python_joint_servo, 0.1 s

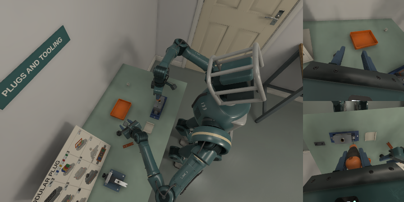R joints 102 15 -78 100 -75 101 -100, 378 2 266, -1 1 -100, -13 99 1, 33. L joints 55 64 -68 117 -135 38 36, 535 196 123, 71 -41 -57, -49 -87 1, 50. Torso joints 381. Base. Camera 257 521 1096, 15 -48 -86, -94 -33 2
right.servo_j([1.787, 0.268, -1.370, 1.743, -1.308, 1.771, -1.750])
right.gripper.move(0.033)
left.servo_j([0.966, 1.113, -1.180, 2.041, -2.357, 0.672, 0.620])
left.gripper.move(0.050)
torso.move(0.381)
base.move(0.000, 0.000, 0.000)

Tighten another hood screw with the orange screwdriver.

right.servo_j([1.739, 0.243, -1.399, 1.755, -1.365, 1.731, -1.811])
right.gripper.move(0.000)
left.gripper.move(0.051)
